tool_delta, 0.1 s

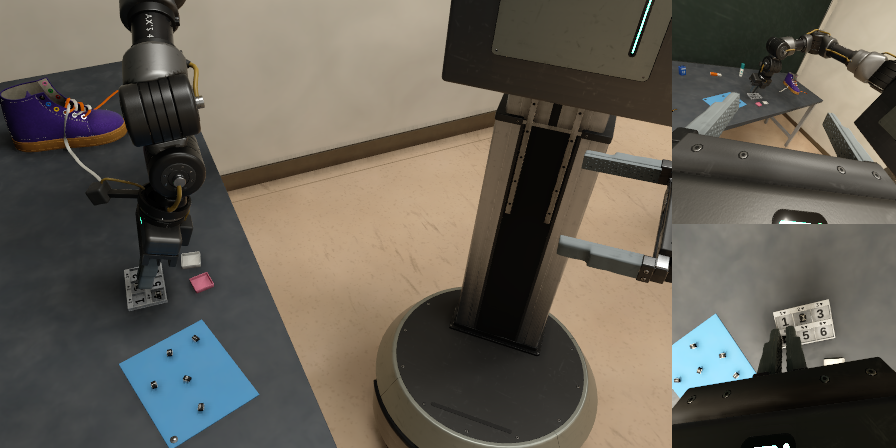R -283 678 627, -35 93 -12, -30 1 95, 7. L 249 409 479, -90 7 43, 42 -18 89, 110. Camera 729, 0 67 74, 100 0 0

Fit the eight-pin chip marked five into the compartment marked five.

R491524507500499499499 L500500500
